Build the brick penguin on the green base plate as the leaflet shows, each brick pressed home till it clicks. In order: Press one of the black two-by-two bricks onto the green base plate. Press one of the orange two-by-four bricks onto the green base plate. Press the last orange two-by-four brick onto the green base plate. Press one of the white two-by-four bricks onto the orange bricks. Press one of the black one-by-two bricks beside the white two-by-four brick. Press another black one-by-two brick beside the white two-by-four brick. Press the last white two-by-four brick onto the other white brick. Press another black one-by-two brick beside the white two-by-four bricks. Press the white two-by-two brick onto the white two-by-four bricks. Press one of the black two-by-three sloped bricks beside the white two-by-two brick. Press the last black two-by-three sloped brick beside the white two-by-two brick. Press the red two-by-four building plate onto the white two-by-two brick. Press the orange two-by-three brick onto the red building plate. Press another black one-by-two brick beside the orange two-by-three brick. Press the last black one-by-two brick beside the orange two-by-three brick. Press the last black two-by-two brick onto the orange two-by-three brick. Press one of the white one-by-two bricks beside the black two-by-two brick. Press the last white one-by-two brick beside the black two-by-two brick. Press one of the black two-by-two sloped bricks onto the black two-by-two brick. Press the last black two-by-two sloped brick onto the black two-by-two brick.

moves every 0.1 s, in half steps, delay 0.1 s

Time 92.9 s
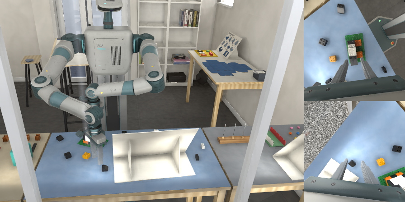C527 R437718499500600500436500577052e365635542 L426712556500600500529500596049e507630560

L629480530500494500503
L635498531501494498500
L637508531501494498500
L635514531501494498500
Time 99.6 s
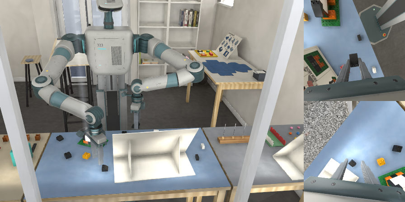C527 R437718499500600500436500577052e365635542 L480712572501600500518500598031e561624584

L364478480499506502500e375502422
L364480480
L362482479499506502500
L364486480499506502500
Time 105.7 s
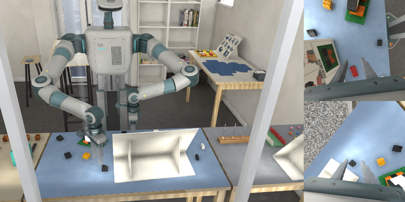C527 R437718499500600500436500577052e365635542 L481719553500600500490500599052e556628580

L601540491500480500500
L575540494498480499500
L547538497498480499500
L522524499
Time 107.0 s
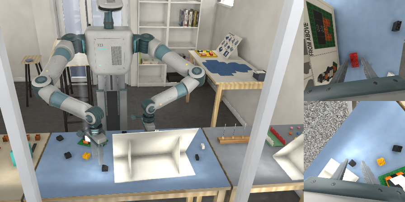C527 R437718499500600500436500577052e365635542 L500733552500600500473500596052e567634593

L498514504
hold
L499500502
hold
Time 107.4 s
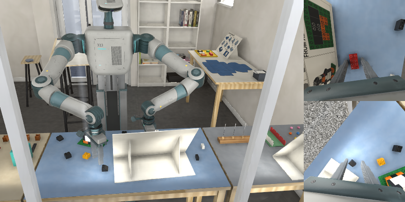C527 R437718499500600500436500577052e365635542 L500736552500600500473500596052e567636593

L499500502500500500460
L499500502500500500460
L499498502500500500465
hold
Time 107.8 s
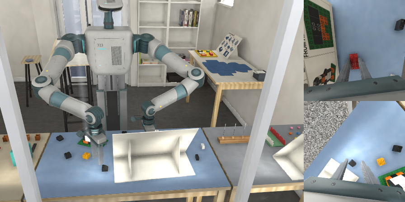C527 R437718499500600500436500577052e365635542 L500736552500600500473500596031e567636593

L499486502
L497464501500502500500e501476492
L484440502500506500500
L456424504500512500500
L424424507501518498500
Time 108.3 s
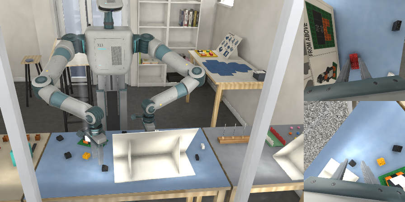C527 R437718499500600500436500577052e365635542 L500731552500600500474500596031e567632593

L397434508501520498500
L380446509501520498500
L372454510500520500500e412494427
L370458511500520500500e406488427
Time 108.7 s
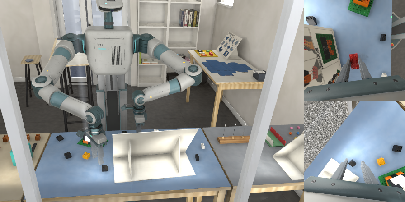C527 R437718499500600500436500577052e365635542 L484719553500600500485500599031e559629584

L372460510500520500500
L372460512500520500500
L372460512501520503500
L370464511499520502500
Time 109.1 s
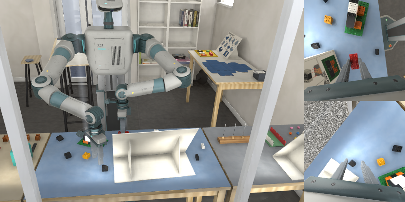C527 R437718499500600500436500577052e365635542 L461712555501600500497500600031e542627571

L370474511499520502500
L368484510500522500500
L370494511500520500500
L379502511499520502500e382504475
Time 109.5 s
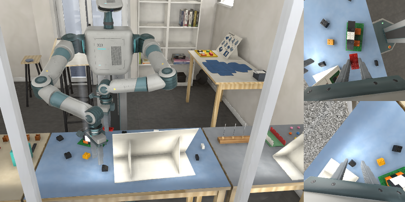C527 R437718499500600500436500577052e365635542 L438707556500600500510500600031e521626562

L395512509499520502500e397508484
L420518508499520502500
L447524507499520502500
L472520505499516502500
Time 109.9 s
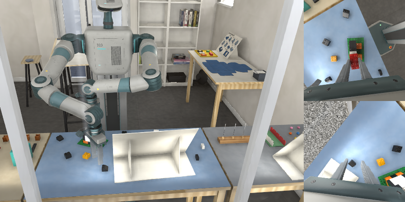C527 R437718499500600500436500577052e365635542 L418709558501600501522499598031e501627559

hold
L499504502499504502500
L501500503
hold
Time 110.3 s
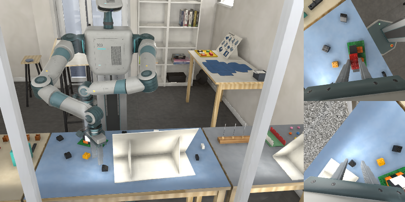C527 R437718499500600500436500577052e365635542 L415712558500600500529500596031e498629559

hold
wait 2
L503498503
L505498504
hold
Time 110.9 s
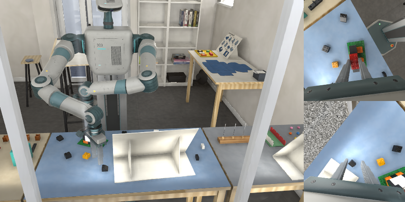C527 R437718499500600500436500577052e365635542 L415712558500600500529500596031e498629559

hold
hold
L500502500
L500504500
L499508502
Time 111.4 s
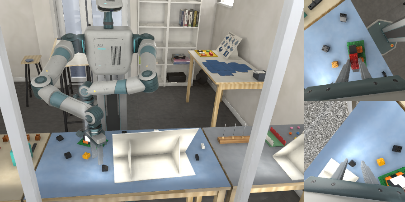C527 R437718499500600500436500577052e365635542 L415712558500600500529500596031e498629559

L501508503
L501508503
hold
L499502502
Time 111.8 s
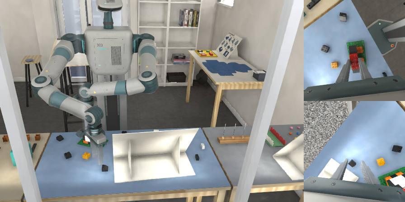C527 R437718499500600500436500577052e365635542 L415714558500600500529500596031e498631559

L497500501
L500500500
L503500499
L504500500
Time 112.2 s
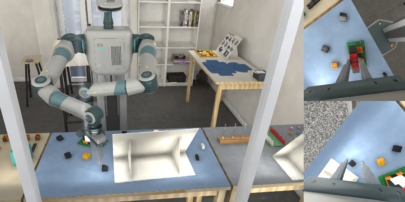C527 R437718499500600500436500577052e365635542 L415714558500600500529500596031e498631559

L507500503
L504500506
L501502507
L500508504
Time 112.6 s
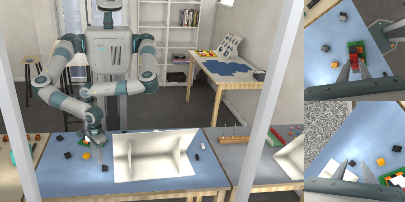C527 R437718499500600500436500577052e365635542 L415714558499600500529500596031e499631559

L498516504501500498500
L499518502
L499522502
hold
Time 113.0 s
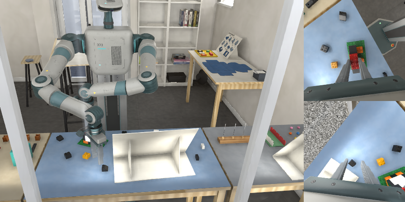C527 R437718499500600500436500577052e365635542 L415715558501600500529500596031e498631559

hold
L499508502
L501502503
hold
L499500502
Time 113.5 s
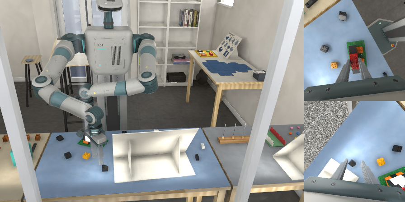C527 R437718499500600500436500577052e365636542 L415715558500600500529500596031e498631559

hold
hold
hold
L501500503500500500518
hold
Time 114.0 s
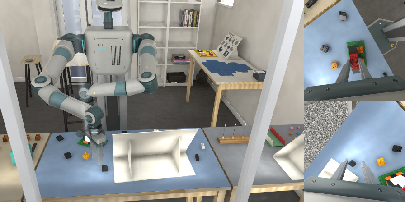C527 R437718499500600500436500577052e365635542 L415715558500600500529500596031e498631559

hold
hold
L501496503
L506478505499494502500
L517458506497488501500
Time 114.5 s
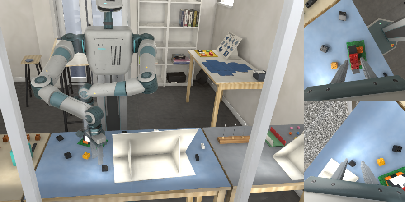C527 R437718499500600500436500577052e365635542 L415715558500600500529499596049e498632559

L553450513497474501500
L590458519500464500519
L622476527502456501500
L633490527502454501500e634496530
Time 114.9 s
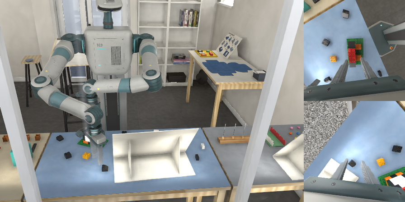C527 R437718499500600500436500577052e365635542 L422708559500600499516501599049e506628560

L636502529500454500500
L635508531501454498500
L635514531501452498500
L635518531503452499500
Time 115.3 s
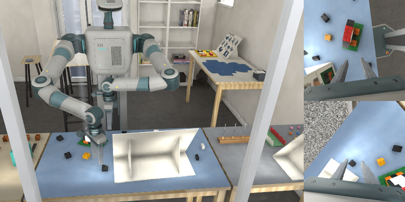C527 R437718499500600500436500577052e365635542 L446708564499600499488501599060e530628566

L635522531503454499500
L636522529501454498500
L634522528501454498500e618502593
L634522530500454500500e612496601
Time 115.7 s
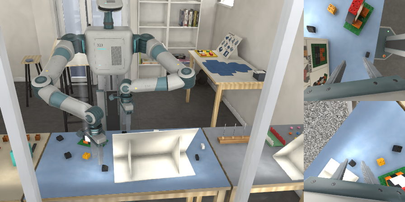C527 R437718499500600500436500577052e365635542 L470711569499600500460500592068e553630579

L634522530500454500500e607492608
L634520530501454498500e602492614
L633520527501452498500e590488616
L633520527501452498500e582484619
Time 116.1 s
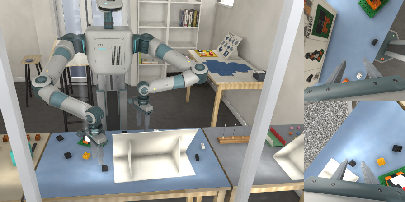C527 R437718499500600500436500577052e365635542 L494716574499600500436500576068e573630599

L632522529500454500500e573482621
L630522528500454500500e563482618
L618526525500454500500e548484603
L603530520501452498500
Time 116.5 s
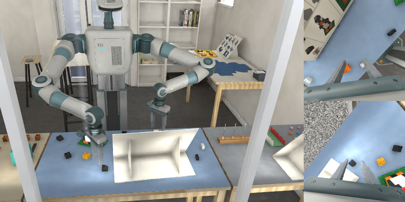C527 R437718499500600500436500577052e365635542 L518720578499600500416499555068e587627621

L574534516501454498500
L550534512499456497500
L525522507498470499500
L509510504
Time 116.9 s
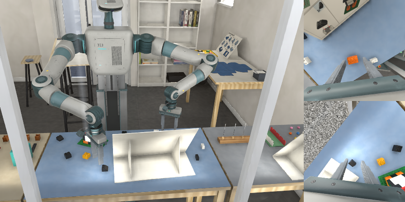C527 R437718499500600500436500577052e365635542 L533726581500600500404500529068e592626633

hold
hold
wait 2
L495498502
hold
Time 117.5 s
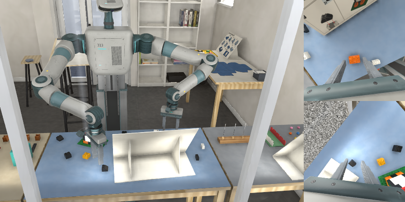C527 R437718499500600500436500577052e365635542 L535727581500600500403500522068e593626634

hold
L497498501
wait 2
L499514502501498498500
L499530502
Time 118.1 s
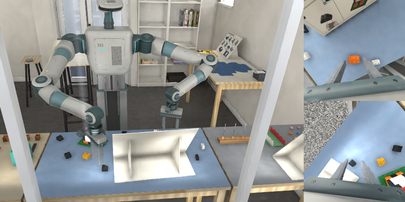C527 R437718499500600500436500577052e365635542 L535727581500600500403500522068e592626634

L499540502
L499536502
L499524502
L499514502
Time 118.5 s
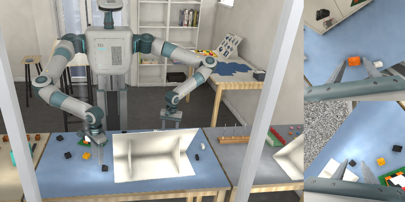C527 R437718499500600500436500577052e365635542 L535733581500600500402500522068e591629633

L497504501
hold
hold
L497498501500500500460
